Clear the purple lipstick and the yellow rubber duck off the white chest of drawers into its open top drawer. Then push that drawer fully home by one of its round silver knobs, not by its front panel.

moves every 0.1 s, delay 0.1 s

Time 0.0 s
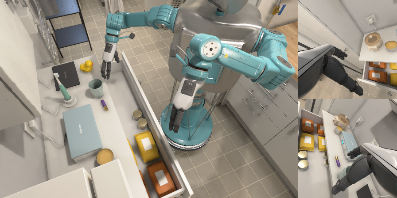C555 R454685426500600500461500408096t515488623i521606624m504606625e461674510 L523639334500600500539500592096t515512623i521394624m504394625e600620362

hold
R495501504501499500500t500505501i500495501m500495500
R487503511501498499500
R478505519502496499500t500504501i500495501m500495500
R471507524503495499500t500505501i500497501m500499500
R466508528505494499500t500510502i500494501m500498500
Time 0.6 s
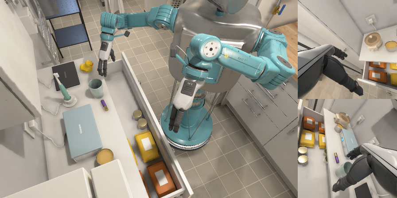C555 R447686432501600502466503406092t515493624i521600626m504601625e463677512 L523639334500600500539500592096t515512623i521394624m504394625e600620362

R461508532505493499500t500502500i500499500m500499500
R459509535505493499500t500505501i500498500m500497500
R458510535505493499500t500495499i500503499m500499500
R459510534506492499500
R460509533506493500500
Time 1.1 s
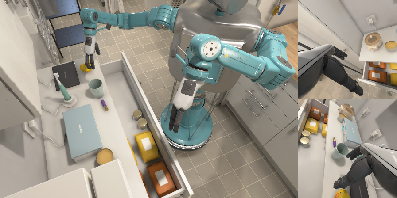C555 R425691449503599511478511403086t515497625i521598626m504599625e466678514 L523639334500600500539500592096t515512623i521394624m504394625e600620362

R464510530505494500500
R468511527505494500500
R473513522504495500500
R478515517503496501500
R485516512503498501500e498495501
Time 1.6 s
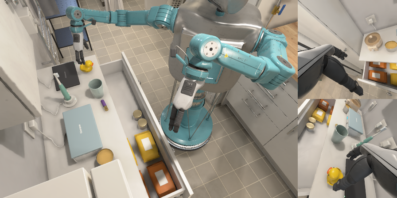C555 R408698464503598518489519402090t515494625i521599625m504599625e462673513 L523639334500600500539500592096t515512623i521394624m504394625e600620362

R492515506502499501500e500497502
R497511502
hold
hold
hold
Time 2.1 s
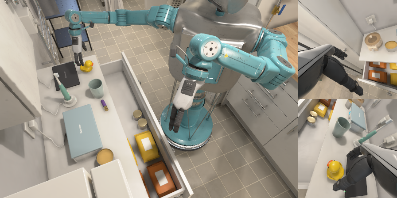C555 R405703467502598521491521403090t515494625i521599625m504599625e462672513 L523639334500600500539500592096t515512623i521394624m504394625e600620362

R500511500t500503500i500496500m500497500
R499522500t500502500i500498500m500499500
R499529500t500507501i500495501m500497500
R499531500500501500500t500501500i500499500m500499500
R500529500t500505500i500496500m500498500
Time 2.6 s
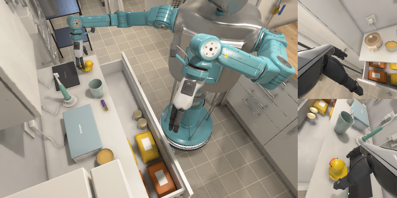C555 R405713467502598521490521403082t515499625i521595626m504597625e463674513 L523639334500600500539500592096t515512623i521394624m504394625e600620362

R500525500t500499499i500500499
R500519500t500503500i500499500m500498500
R500512500t500501500i500498500m500497500
R500506500t500504500i500495500m500495500
R500503500m500495500
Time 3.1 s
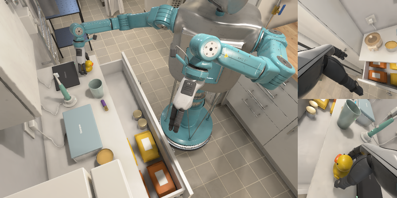C555 R405723467502598521490521403076t515501625i521592625m504593625e465678513 L523639334500600500539500592096t515512623i521394624m504394625e600620362

Rt500503500i500495500m500495500
Rt500504500i500495500m500495500
Ri500495500m500495500
Rt500504500i500495500m500495500
Rt500499500i500501500m500495500
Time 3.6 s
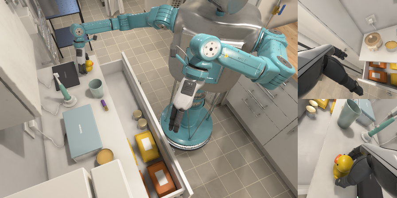C555 R405724467502598521490521403065t515506625i521586625m504586625e465679513 L523639334500600500539500592096t515512623i521394624m504394625e600620362

Ri500499500m499500500
Rt500506500i500496500m500499500
Rt500514500i500492500m500498500
Rt501518499i500490499m500495499
R500501500t501516499
Rt501516499i500489499m500493499
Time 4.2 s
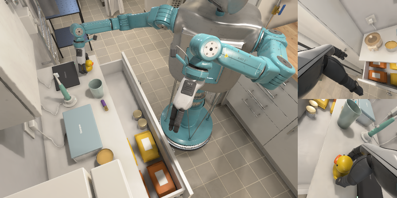C555 R405723467502598521490521403061t515507625i521583625m504584625e465679513 L523639334500600500539500592096t515512623i521394624m504394625e600620362

Rt501516499i499489499
R500496500
R501487500
R507478499500498500500t501517498i500489499m500494499
R518473496500494500500t501512498i500490499m500494499
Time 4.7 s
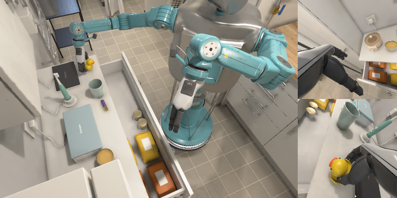C555 R405721467502598521490521403050t515514625i521579625m504579625e465678513 L523639334500600500539500592096t515512623i521394624m504394625e600620362

R531476492500490500500t500508499i500492500m500493500
R542484488500487499500t500507499i500493499m500493500
R547494487500486499500t499498501i501500501m500499501e515508511
R532499492500491499500t499498502i501499501m500497501e511505508
R512501497t499499502m500497501e504501503
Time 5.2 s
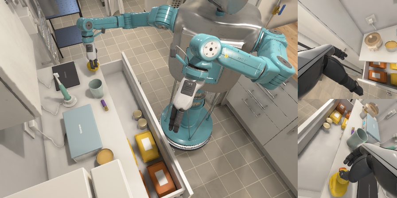C555 R424711462497598521510521403027t516527623i521567625m504571625e470680518 L523639334500600500539500592096t515512623i521394624m504394625e600620362

R501501499499499499500t500502500i500497500m500496500
Rt500505500i500496500m500495500
Rt500505500i500496500m500495500
R500500500500500500500i500496500m500495500
R500500500t500504500i500496500m500495500
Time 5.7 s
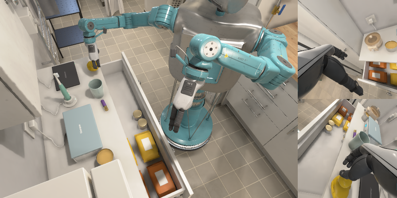C555 R425711461498598520511520403017t515531624i521562625m504564625e471680519 L523639334500600500539500592096t515512623i521394624m504394625e600620362

Rt500504500i500496500m500495500
Rt500504500i500496500m500495500
Rt500504500i500496500m500495500
Rt500505500i500496500m500495500
Rt500505500i500496500m500495500
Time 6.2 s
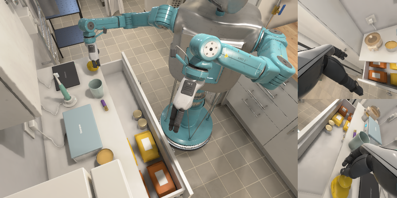C555 R425711461498598520511521403005t516536624i521556625m504556625e471680519 L523639334500600500538500592096t515512623i521394624m504394625e600620362

R500500500500501500500t500498500i500502500m500504500
R498497502500505500500t499491500i500510500m500511500
R495494503499510500500t499485500i500516500m500514500
R493492505498516500500t500482500i500518500m500516500
R491491506497520500500t500482500i500518500m500517500
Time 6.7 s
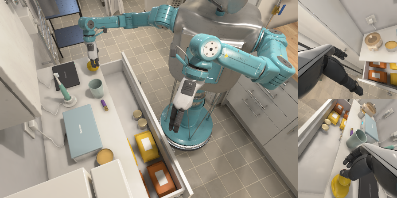C555 R424709462500598520501520402023t515528625i521566625m504566625e471680519 L523639334500600500539500592096t515512623i521394624m504394625e600620362

R490489507497523501500t500482500i500518500m500518500
R489487508497526501500t500482500i500517500m500519500
R489488508497527501500t500482500i500517500m500518500
R489490508497526502500t500486500i500513500m500514500
R490492508498523502500
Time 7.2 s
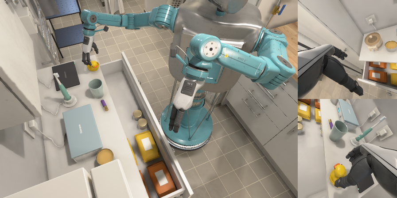C555 R418703466506599512457514411080t515500625i522595626m504595626e475683520 L523639334500600500539500592096t515512623i521394624m504394625e600620362

R491494507498521501500
R493497505498518501500
R494501504499515502500
R496506503499511502500
R498510502499507501500
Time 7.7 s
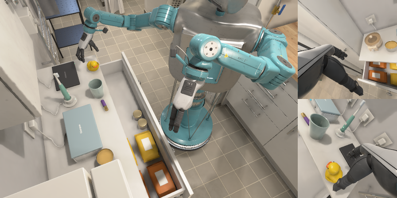C555 R414702469506600507429509431090t515494625i522600625m504600626e477685520 L523639334500600500539500592096t515512623i521394624m504394625e600620362

R499508501500503500500
hold
hold
hold
R500510501t500503500i500495500m500496500
R499521501
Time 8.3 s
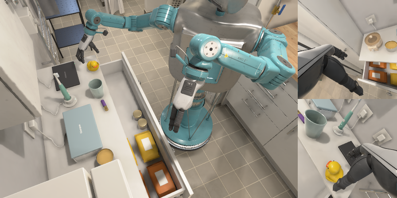C555 R414704469507600506426509434090t515494625i522600625m504600626e479687520 L523639334500600500539500592096t515512623i521394624m504394625e600620362

R499528500m500496500
R500530500500499500500t500499500i499500500m501500500
R500527500t500504501i499497501m500499500
R500523500t500500499i499500500
R500517500t500501500i500499500
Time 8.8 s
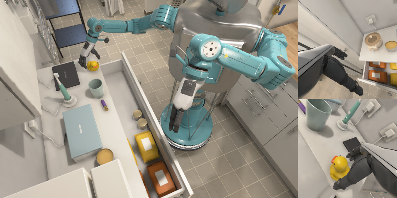C555 R413718469507600506426509433083t515497625i521594626m504596626e483691520 L523639334500600500539500592096t515512623i521394624m504394625e600620362

R500511500t500505501i500496500m500498500
R500506500t500502500i501498500m500496500
R500504500t500501499i500497499m500496499
Ri500498500m500495500
Rt500501499i500496500m500495500
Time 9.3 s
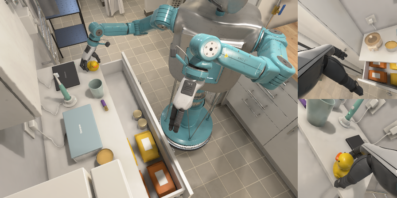C555 R413724469506600506426509433075t515501625i521591626m504592625e485693520 L523639334500600500539500592096t515512623i521394624m504394625e600620362

Rt500504500i500495500m500495500
Rt500505500m500495500
Rt500505500i500496500m500495500
Rt500499500i501500500m500495500
Rt500502500i500499500m500499500
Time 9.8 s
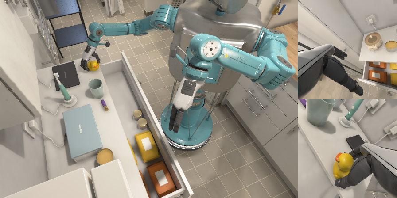C555 R413724469506600506426509433065t515504624i521585625m504584625e485693520 L523639334500600500539500592096t515512623i521394624m504394625e600620362

Rt500510500i500495500m500499500
Rt501517500i499491500m500497500
Rt501517499i500490499m500495499
R500499500t501517499i500488499m500493499
R501491500
R505483501500498500500
